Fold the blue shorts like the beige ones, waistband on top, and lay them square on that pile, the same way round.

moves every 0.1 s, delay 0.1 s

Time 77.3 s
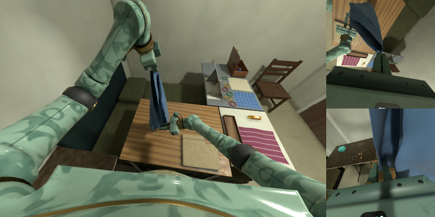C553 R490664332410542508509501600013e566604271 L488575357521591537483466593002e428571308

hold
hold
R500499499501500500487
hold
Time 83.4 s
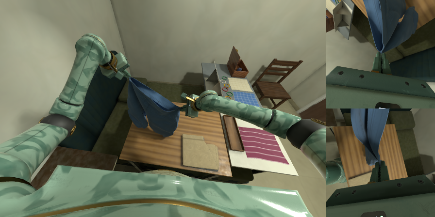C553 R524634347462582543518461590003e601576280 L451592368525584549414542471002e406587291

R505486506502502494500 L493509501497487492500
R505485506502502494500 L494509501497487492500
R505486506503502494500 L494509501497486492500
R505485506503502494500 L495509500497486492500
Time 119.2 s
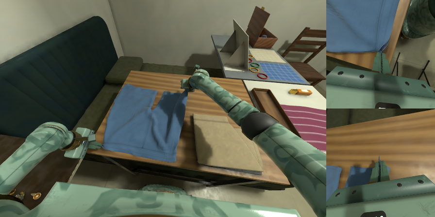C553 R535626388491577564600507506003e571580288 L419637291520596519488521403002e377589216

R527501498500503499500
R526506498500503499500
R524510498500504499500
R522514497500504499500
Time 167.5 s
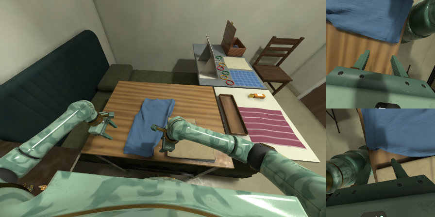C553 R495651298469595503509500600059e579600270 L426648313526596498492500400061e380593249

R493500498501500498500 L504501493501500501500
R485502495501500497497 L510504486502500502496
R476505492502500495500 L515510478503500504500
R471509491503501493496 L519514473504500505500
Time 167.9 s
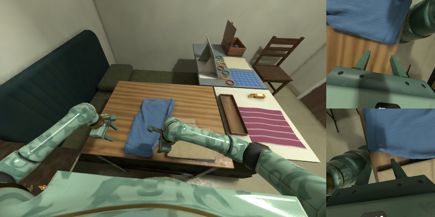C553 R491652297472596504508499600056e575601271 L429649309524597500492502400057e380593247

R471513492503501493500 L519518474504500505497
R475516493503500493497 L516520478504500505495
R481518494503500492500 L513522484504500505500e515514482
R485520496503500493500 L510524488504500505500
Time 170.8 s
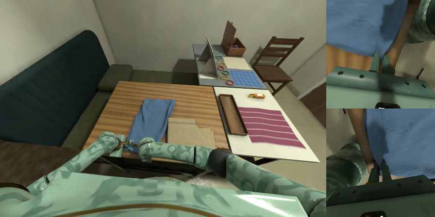C553 R475677296491597521508480598007e548605268 L440677301512597519491520402006e392605233

R502503504504500499500 L500502503504500500500
L499502502
hold
hold
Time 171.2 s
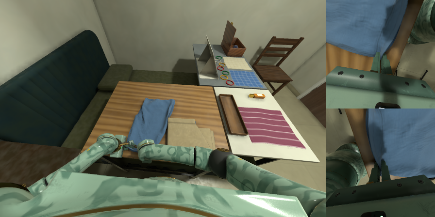C552 R475677297491596525508476597007e547606268 L440677302513596523492524403006e392605233

L499502501
Re500494509
Re500487518
Re499483521
R501502501e497483520
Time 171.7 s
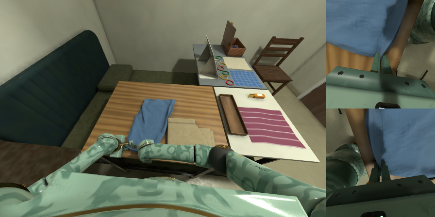C552 R475677297491596525508475597007e547603271 L440677302513596523492524403006e392605233

R501498501e499487515 L499497501e502501498
R501492501 L498492501
R499486501 L497485501
R497481501 L496480500
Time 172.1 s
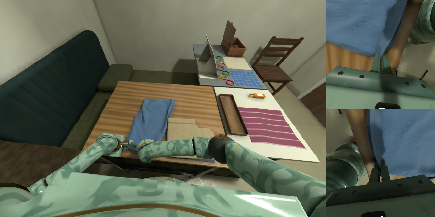C553 R475675297492596525508475597005e547598277 L440675302512597523492524403005e392605232

R493478499 L492478499
R489478499499500500500 L488479499499500500500
R484479499 L484480499498500500500
R481480498498500500500 L481480498
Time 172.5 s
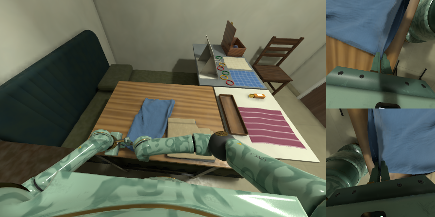C553 R472667297492597524508476597005e546596279 L436666302512597523492524403005e387602232

R480481498 L479480498498500501500
R479480498499500500500 L479480498
R480480498499500500500 L480481499498500500500e483482500
R482479499498500500500 L482480499
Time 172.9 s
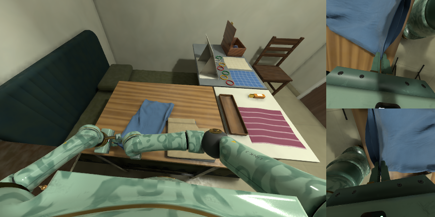C553 R464658296492597522508478597005e539593280 L428658301512597520492522403005e379594232

R483479499 L482479499499500500500
R484479500499500500500e485488504 L482480499498500501500
R484480499499500500500e486488504 L484480500
R485482500498500501500e487486505 L486482500
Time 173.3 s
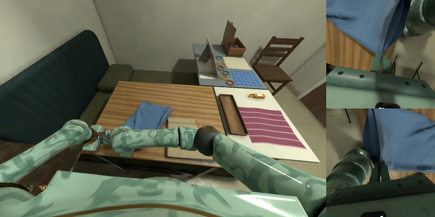C553 R456650296492598520508481598005e532589281 L420649301512598518492519402005e372585233

R489485500e489490503 L489485500499500500500
R492488500e492496499 L492489500
R496494499 L495493500499500500500
hold
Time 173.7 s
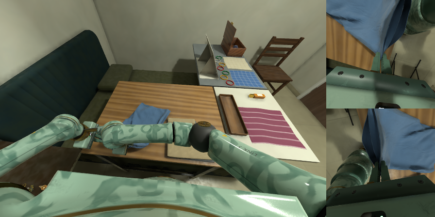C553 R451643296491598518508482598005e527585282 L415643301512598517492518402005e367578234

hold
hold
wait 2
R500495499499501500500 L500496500500501500500
R499491499 L499491500500502500500
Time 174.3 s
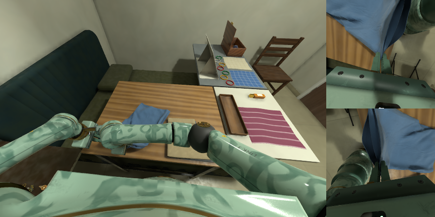C553 R450643296491598518508483598005e527585282 L415642301512598516492517402005e367576234

R498485498499502501500 L499485501499503501500
R498481498499503502500 L499481501498503501500
R498479498499504503500 L498479502498504500500
R499479498499504503500 L499479502498504500500e494485508
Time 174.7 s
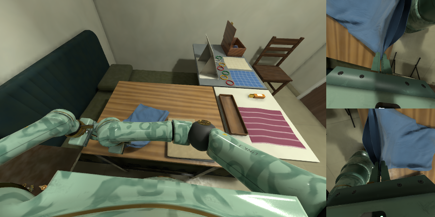C553 R450637296490598517511484598005e527583283 L414637302512598515488516402005e365572237

R499479497499503502500 L500479502498504500500
R499479498499503502500 L500478503499504500500
R499479498499504502500 L500479503499504501500
R499479498499504502500 L500479503498504501500
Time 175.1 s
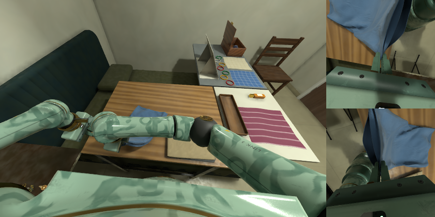C553 R449628295487598516517486598005e528581285 L414628303513598512482514403005e362565240

R499479498499504503500 L500479503498504500500
R499480499498504503500 L500480503498504500500
R500484499499503502500 L501484502499503500500
R500488499499502501500 L500488502499503500500
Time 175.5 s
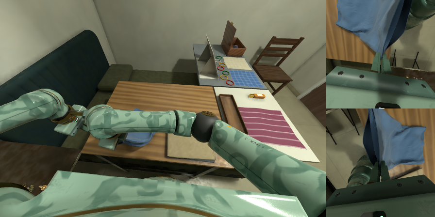C553 R448619294483597515524489596005e528577288 L414618305513599508476511404005e360555245

R500494499 L500494501
hold
hold
hold
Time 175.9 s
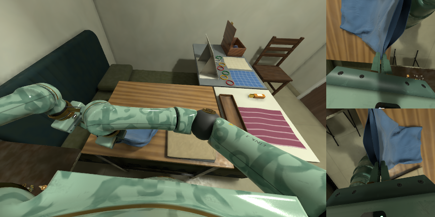C553 R448616294483597515525490596005e528576288 L414616305513599507474510404005e360554246

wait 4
R502499499 L501499500 B500501500
R504499499 L503499500 B500502500
R506499499 L505499499 B500505500
R507499499 L507499499 B500507500
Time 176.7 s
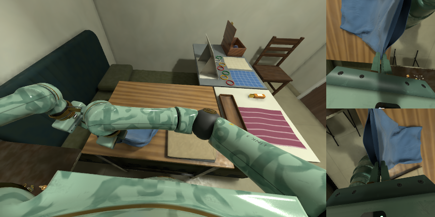C553 R449616294483597515525490596005e529576288 L415616305513599507474510404005e360555246

R508500499 L508500499 B500509500
R511500499500500500500 L510500499 B500510500
R513499499 L512499499 B500512500
R514499499 L514499498 B500513501
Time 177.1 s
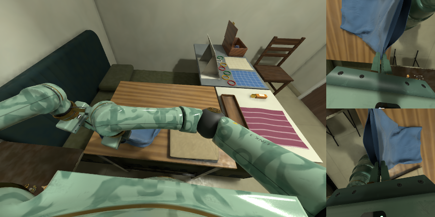C553 R453616294483597515525490596005e533577290 L419616305513599507474510404005e362559248

R515500498 L514500498 B500515501
R516500498 L515500499 B499516500
R516500498 L516500499 B499516500
R517500498e515504502 L516499498 B500516500
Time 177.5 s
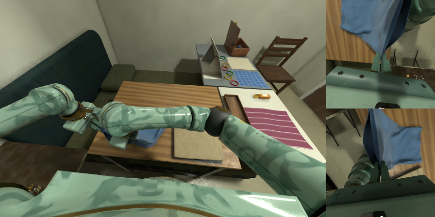C553 R460616293483597515525490596005e539577291 L425616304513599507474510404005e365566251

R517499499 L517499498 B500516501
R516499499 L516499499 B500515501
R515499499 L515499499 B500515500
R515500498 L514499498 B500514500
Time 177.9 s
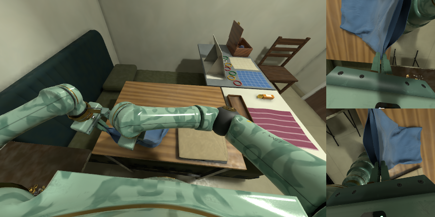C553 R467616293483597515525490596005e546578292 L432616304513599507474510404005e368571256

R514500498 L513500499 B500513500
R512500498 L512500499 B500511500
R510499499 L510499499 B500510500
R509499499 L508499499 B500508501
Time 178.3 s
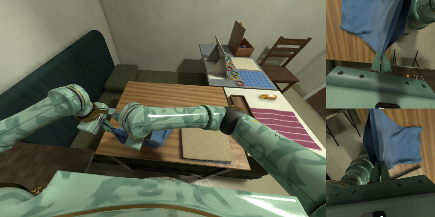C553 R472616292483597515525490596005e551578293 L438616303513599507474510404005e371575260

R507499499 L506499499 B500506500
L504499499 B500504500
hold
R501499500
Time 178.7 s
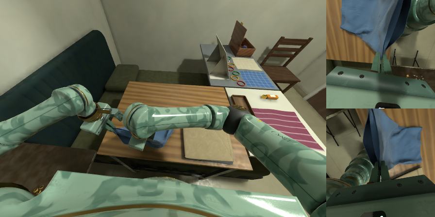C553 R474616292483597515525490596005e553578293 L440616303513599507474510404005e372577262

hold
hold
R501500499
hold
hold
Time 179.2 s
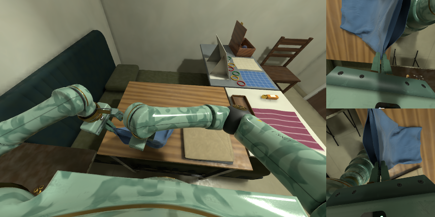C553 R474616292483597515525490596005e553578293 L440616303513599507474510404005e372577262

hold
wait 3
R501500505 L501500505
R502500512 L502500512
R504500519 L504500519
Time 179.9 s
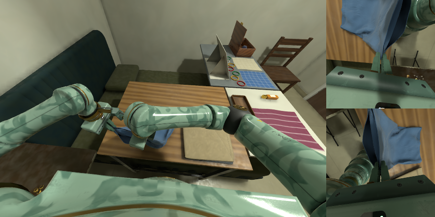C553 R474616294483597515525490596005e553578294 L440616305513599507474510404005e373577263

R505500524 L505500524
R506501528499500500500 L505501527500499500500
R506502529 L505501529
R506502529e505505498 L505502530500500501500
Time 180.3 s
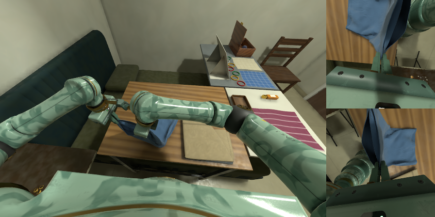C553 R476617304483598513525491596005e556578294 L442617315513599506475509404005e377580269

R506503529e503505497 L506503530500500501500
R507504529 L506503529
R507504529500500501500 L506503529e519508515
R507505529 L506505528e520509514
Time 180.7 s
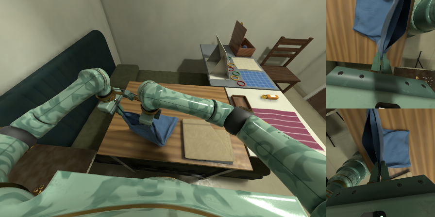C553 R479619319482598513525492596005e557579293 L445619330512599505475508404005e387583279

R507506529 L506506528e520508513
R507507528501500499500 L506507528e521507512
R507509527 L506509528
R507511527 L506510528502499500500
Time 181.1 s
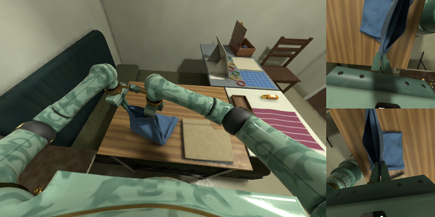C553 R481622329483598513525491596005e556579293 L447622340512599505474508404005e394586283

R507512527 L507511527
R507512525501500500500 L507512525
R507512522 L506511523
R506511517 L505509518
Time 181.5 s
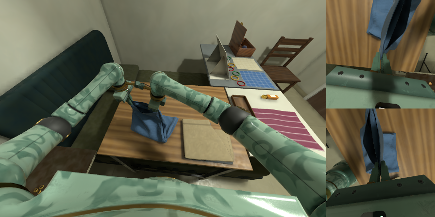C553 R484627341483598514525491596005e554579293 L450627351513599506475509404005e403588288

R504508513 L504507513
R502503507501501500500
R501500502 L500500502
R501499499501500500500
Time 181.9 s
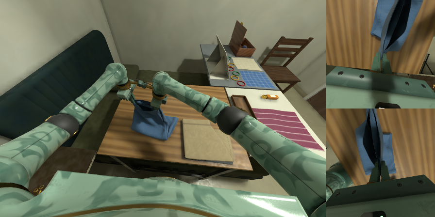C553 R486630346482597515525490596005e552579293 L452630356512599507475510404005e409588291

hold
hold
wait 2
R500499499
Re500503502 L499498500e499505500
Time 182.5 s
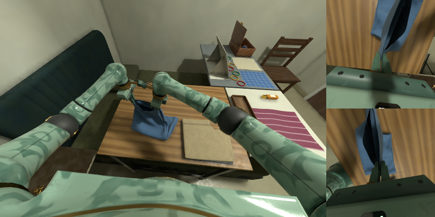C553 R486630345482597515525490596005e552579293 L452630356513599507475510404005e409588291

Re501505503 Le499508501
R501499500e502507504 Le497508503
Re503507505 L500498500e495506504
Re503509506 Le495508505
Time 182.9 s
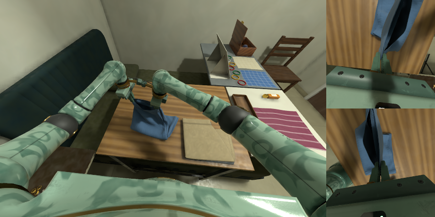C553 R486626345482597515525490596005e553577293 L451626356513599507475510404005e408587291

R500498499e503510506 Le495509506
Re503511507 Le494510507
Re503512508 Le493510508
R501499500e503512509 Le493510508
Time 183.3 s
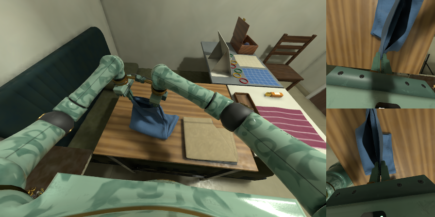C553 R485618342482597515525490596005e554575294 L451618353512599507475510404005e405583292

Re503511509 Le493510509
Re503511510 Le493509509
Re503511510 Le492508509
Re503511510 Le493508509
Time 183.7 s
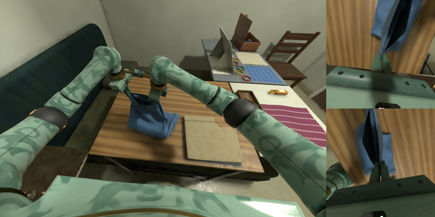C553 R485609340482597515525490596005e555571295 L451610351513599507475510404005e403579292

Re503510510 L500498499e492507509
Re502510510 Le493506510
Re502509510 Le493506509
R500500500e502508510 Le493506509
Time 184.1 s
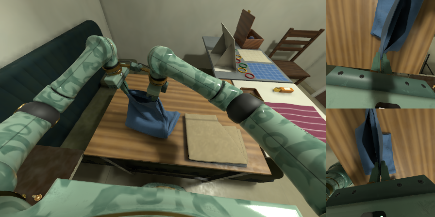C553 R485600337482597515525490596005e556566296 L451601348512599507475510404005e400573293

Re502507508 Le494504507
Re502505507 L500499499e495503506
R500499499e502504505 Le496502505
Re501504504
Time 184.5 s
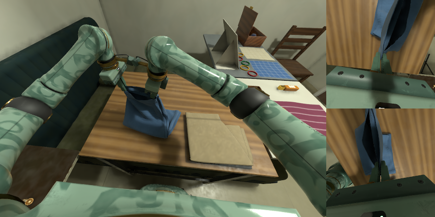C553 R485593334482597515525490596005e556562297 L450594345512599507475510404005e397568294

R500500499 L500500500
hold
hold
hold
